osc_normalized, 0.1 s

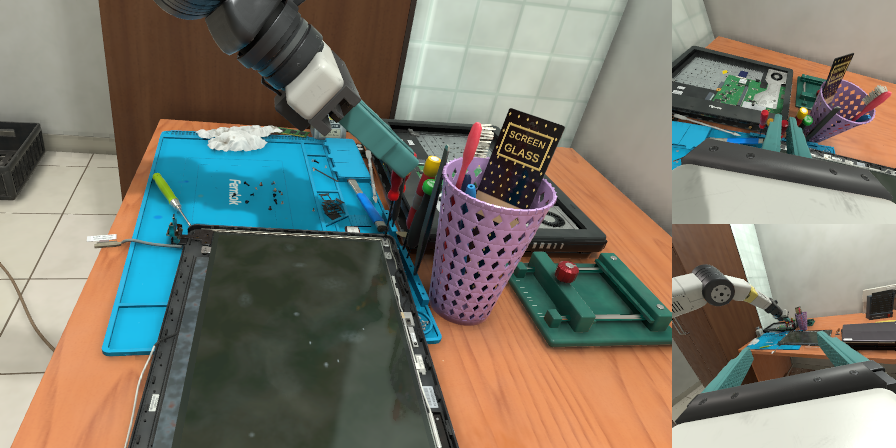R 562 -25 256, 30 95 -7, 95 -30 1, 110. L 804 687 115, 55 56 -62, 72 -70 1, 11. Camera 1041 243 343, -48 69 -54, 77 62 12

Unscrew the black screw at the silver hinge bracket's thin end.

[0.000, 0.000, 0.000, 0.000, 0.000, 0.000, -1.00, 0.001, -0.003, 0.003, 0.002, -0.002, 0.107, 1.00]
